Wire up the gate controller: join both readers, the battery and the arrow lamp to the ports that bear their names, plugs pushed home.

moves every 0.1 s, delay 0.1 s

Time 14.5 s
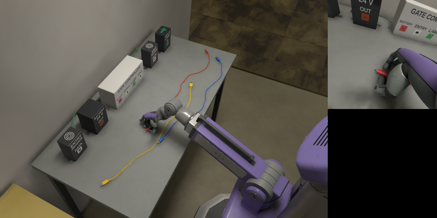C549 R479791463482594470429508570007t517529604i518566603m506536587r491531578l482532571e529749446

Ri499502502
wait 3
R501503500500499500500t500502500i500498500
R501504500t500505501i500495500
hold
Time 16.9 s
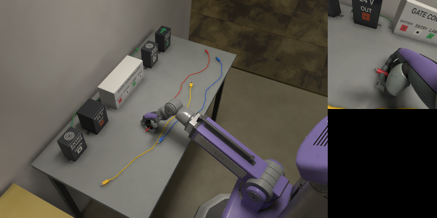C549 R480791463482594470428509569000t518537604i519557603m507532576r492528569l484530559e530750446

Rt500510494i502489494m500500497l500501499
R500500500t501510494r500500497l500501499
R500497500m500501498r500500497
R498491500500502500500t501509494i499492495m500501498
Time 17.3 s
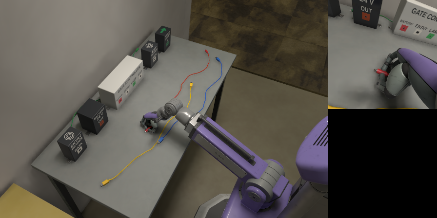C549 R480791463482594470428509569000t518537604i522556603m507531572r492528565l483531557e530749446

R495484500500505501500t501505496i498495497r500501497
R490482499500509501500t501504497i499496498
R485484497499514501500
R480489496499518500500i501495497
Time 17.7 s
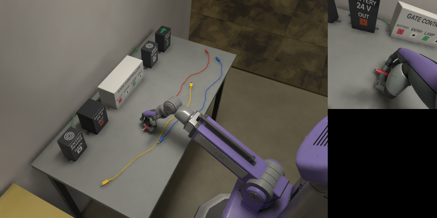C549 R478786463480594471432508573000t518537604i519557604m507532570r492529564l483531556e528745445

R478493496500520500500t500505496i501494496
R477496496500521501500t500506495i501492495
R478498496500521501500t500507495
R478499497500521501500t501508494i502491494
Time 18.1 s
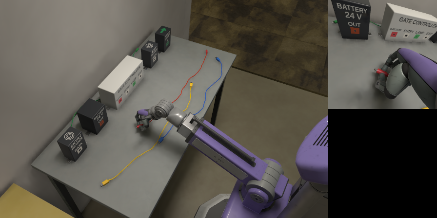C549 R468782461471593477457509590000t518537604i519557604m507532570r492529563l483531556e517742436

R478500497500520501500t501509494i502490494
R478500497500520501500t501510493i502489493
R477500496500520501500
R477500496500520500500i502490494
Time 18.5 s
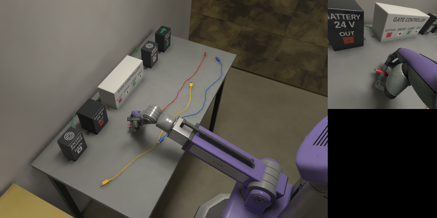C549 R460782461466593485480509598000t518537604i519557603m507532570r492529563l483531556e508741431

R477501496500520501500
R477501497500521501500
R477501497500520501500
R475501497500520500500
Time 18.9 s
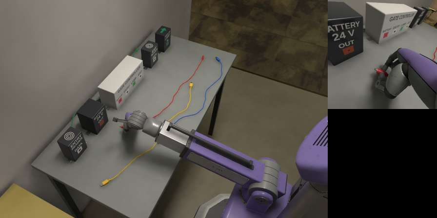C549 R451781459462592495507509599000t518537604i519557603m507532570r492529563l483531556e494741426

R474502498500520500500
R473502500500519500500
R472502502500517501500
R476503503500512501500
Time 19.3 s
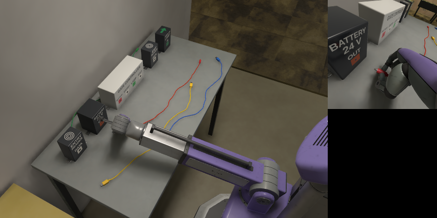C549 R439782459462592506537509593000t518537604i519557603m507532570r492529563l483531556e472741422

R482503504500507500500t501508495i502491495
R490502504500503500500t501509494i502490494
R496501502t500506496i500493497
Rt500504497i498496498
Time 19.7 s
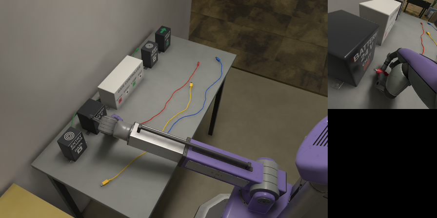C549 R432782461463592510545509589000t518537604i522557603m507532570r492529563l483531556e465741423

hold
hold
R496499504499501497500
R493498508497501494500
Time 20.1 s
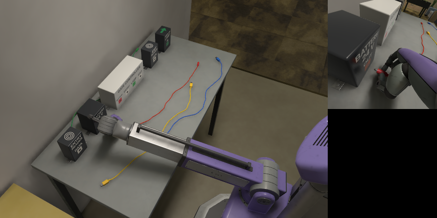C549 R432783461462592510545509589000t518537604i519558604m507532570r492529563l483531556e465741423

R492498508
R494500505
R495501504
R494501504
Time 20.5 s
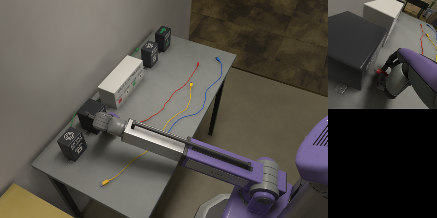C549 R430782463467594508547509588000t518537604i519558604m507532570r492529563l483531556e460739426

R494500504
R495501503
R497501502
Rt501504497i501493496
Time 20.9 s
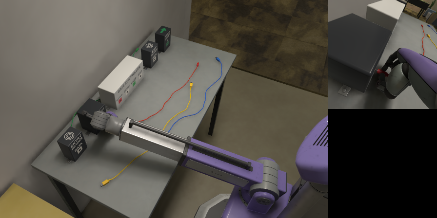C549 R427782464468594508547509588000t517537604i519558604m507532570r492529563l483531556e457739427

Rt502505496i502492495
Rt502507495i502491494
Rt502508495i502490494
Rt502510494i502488493r499500499
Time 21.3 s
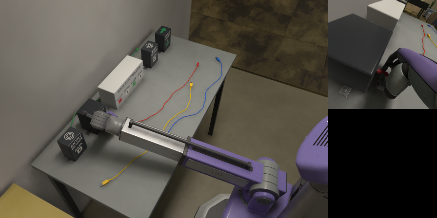C549 R427782464467594508547509588000t517537604i519558603m507532570r492529563l483531556e457739427

R498501501t503517489i504483488m500500501r499500500l501500502
R496501502t503520486i504481486l501500501
R494502503t504521485i505481485r500500499
R493502503t504522484m500500499
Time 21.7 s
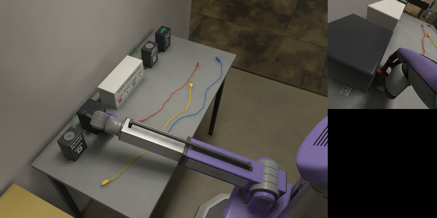C549 R427782464467594508547509588000t517537604i519556603m507532571r492529564l483531557e457739428

R494502503
R493502503
hold
hold
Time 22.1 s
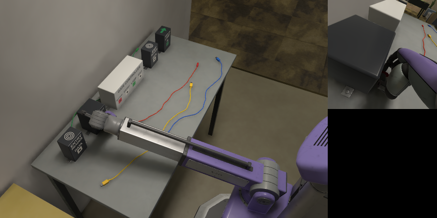C549 R426782465467594508547509588000t516538604i519556603m507532570r492529564l483531557e455739428

R500501500
R504501498
R505500498
R503500499t503520485i504482486
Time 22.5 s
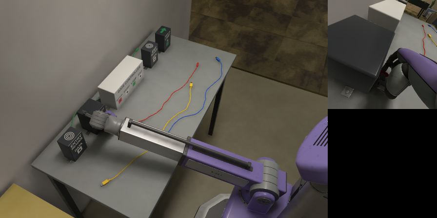C549 R426782465467594508547509588000t517537605i519556603m507532570r492529564l483531557e456739428

hold
Rt502522483i504481485
Rt502520485i504483487
Rt501511493i502491494r500500499
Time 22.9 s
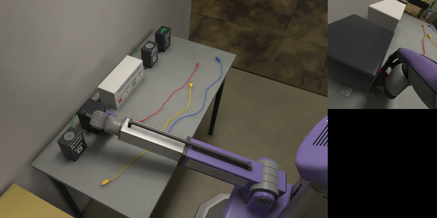C549 R426782465467594508546509588000t518537605i520556603m507532570r492529564l483531557e457739428

R501500500t500500499i500500499r500500501l500501500
Rt500499500i500501500r499500500l499500500
Rr500500499l500499500
R501501500t500499499i500501500r500500499l501500500
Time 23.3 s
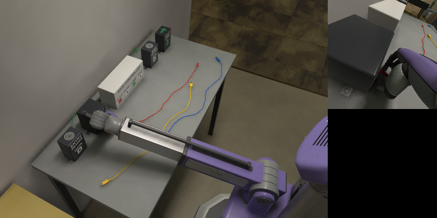C549 R426782465467594508546509588000t518536605i519558603m507532570r492529565l482531557e457739428

Rt500499499l501500500
Rt500495500i500504501m500500501r500500501l500500501
Rt499491499i499509501m500500503r499501507l500499505
Rt500493500i498511502m500501511r499501505l500500509
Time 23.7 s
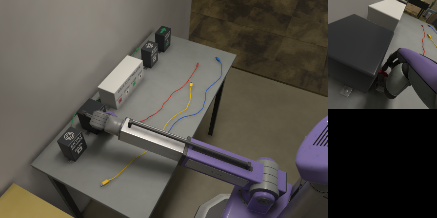C549 R427782465467594508547509588001t518531605i519562604m507532571r492529566l482531558e457739428

Rt500497499i499506501m500503513l500500506
R500500500m499504512r500502507l500500506
R501497500t500500499m499503507r500501507l500502507
R503493498r500500505
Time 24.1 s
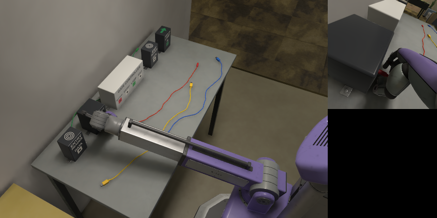C549 R426782465467594508547509588009t518528604i518568605m506535584r492530573l482530565e457739428

R507487492500497500500t500499500m500501502r500501503
R510482483500493500500l500501502
R513483471501488501500
R515486462502483501500
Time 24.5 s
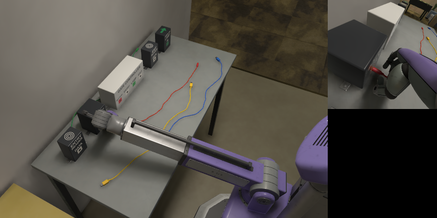C549 R429776460467594506541509591010t518527604i518568605m506536586r492531578l482532570e460735425

R515493456502480502500
R514497456501479502500
R514501455501479502500
R513502455501479502500
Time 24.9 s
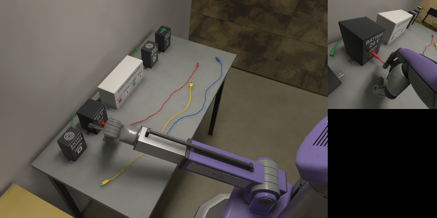C549 R435773443464593499515507599010t518527604i518568605m506536586r492532578l482532570e474733412

R513503455501479502500
R512503455500479502500
R512505456500479503500
R511505455500479503500
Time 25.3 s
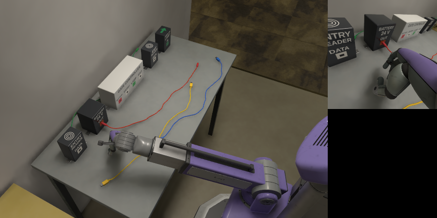C549 R440774422463592489483505598010t518527604i518568605m506536586r492532578l482532570e491736398

R511506456500479503500
R510507455500479502500
R507510458499481502500
R503513462499483502500
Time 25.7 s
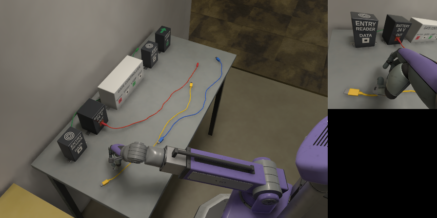C549 R443776406464591481459503591010t518527604i518568605m506536586r492532578l482532570e499739392

R500512473499489501500
R498510484500494501500
R498506493
R499504498499499500500
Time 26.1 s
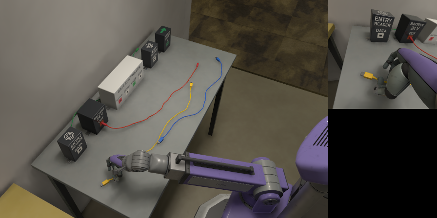C549 R443781396466591476447503585010t518527604i518568605m506536586r492532578l482532570e502743386

hold
hold
hold
R497504498500498500500
R493508496500497500500
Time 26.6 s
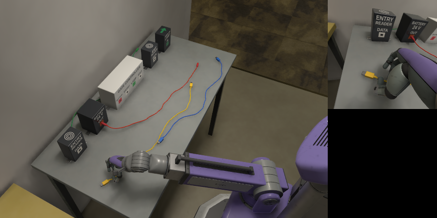C549 R443781396466591475446504584010t518527604i518568605m506536586r492532578l482532570e502743387

R488513493500495500500
R486517491500494500500
R488518492500495500500
R492516495t500502500i500498500
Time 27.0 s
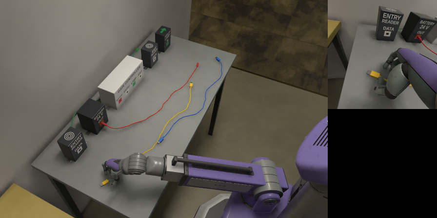C549 R439785393468591473441504581010t518527604i518568605m506536586r492532578l482532570e499747386

R496512497500499500500t500505500i500495499
R498508499
R500504500i501495499
Rt500502500i501496499
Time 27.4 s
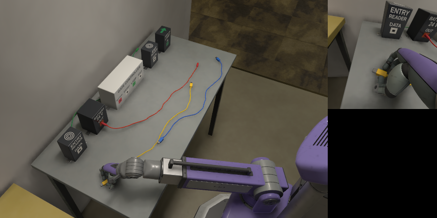C549 R436790391469591472439504579005t518530604i518564605m506536586r492532578l482532570e496751385

Rt500502500i501496499
Rt500502500i500496499
Rt500503500i500496500
Rt500505498i500495498m500499499r500499498l501500499
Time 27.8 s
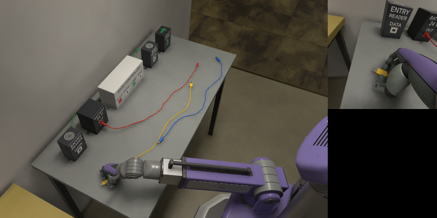C549 R437791391469591472439504579001t518533604i519560604m506536586r492532578l482532570e497751385

Rt501511494i502490494m500498496r500499496l501499497
Rt502516490i504485489l501499496
Rm500498496r500499496l501499496
Rt502518490i503484490m500498496r500499496l502499496
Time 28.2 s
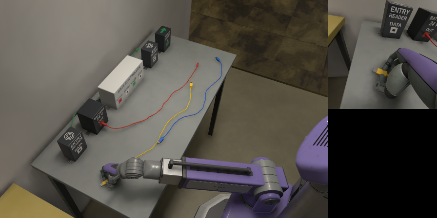C549 R437791391469591472439504579000t517534604i519559603m506535583r492531576l482532567e497751385

Rm500499496r500499496l502500496
R500499501m500499496r500499496l501500496
R500496500t502517489i503484489m501499496r500499496l501499496
R500490502500502500500m501499496r500499496l500499496
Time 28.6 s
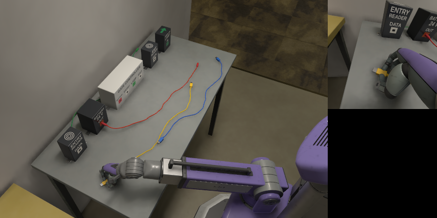C549 R437790392469591472439504579000t517535604i520558604m506533579r492530572l484531562e496751385

R498484504500505500500m500499496r500499496l500500497
R496482508499509500500m500499496r500499496
R493484512499514500500
R492489515499518500500m500500497r500500497l500500499
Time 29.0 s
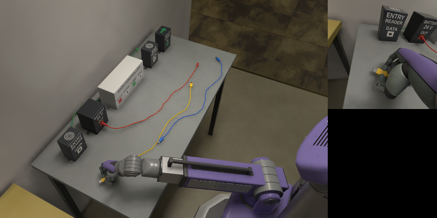C549 R436785393467591474444504583000t517535604i519559604m507532574r492528567l483531558e495746385

R490493516499520500500
R490496516499520499500
R490497516499520499500m500501498r500501498
R490499517499520499500
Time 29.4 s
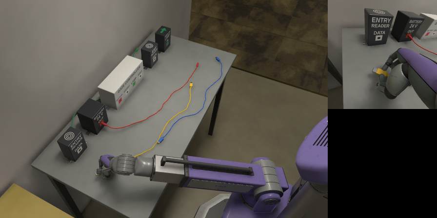C549 R432781399462590481467506594000t517535604i519559604m507532571r492528565l483531557e488742384

R490500517499520500500
R490500516499519500500
R490500516499519500500
R489500517498520500500
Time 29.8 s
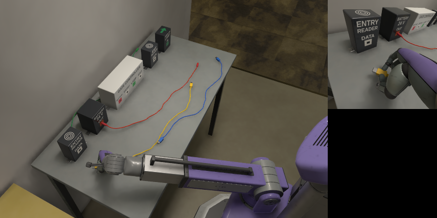C549 R428781406458590490494508600000t517535604i519559604m507533570r492529564l483531556e478741384

R488500518498520500500
R488501517499520500500
R487501518499520500500
R485502518499519500500
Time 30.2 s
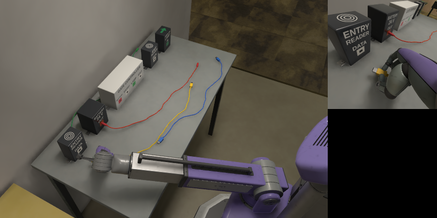C549 R422781414457590501524510596000t517535604i519559604m507533570r492529564l483531556e463740386

R483502518499517500500
R484503515499512500500
R487502511500507501500
R492502507500503501500
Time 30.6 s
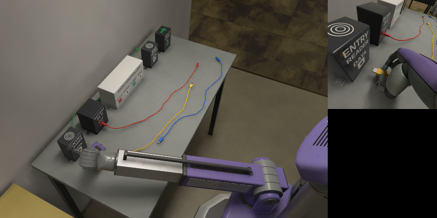C549 R416781420458590508542512590000t517535604i519559604m507533570r492529564l483531556e453740389

R497501503
hold
hold
Rt503517488i503485490r499500498
hold
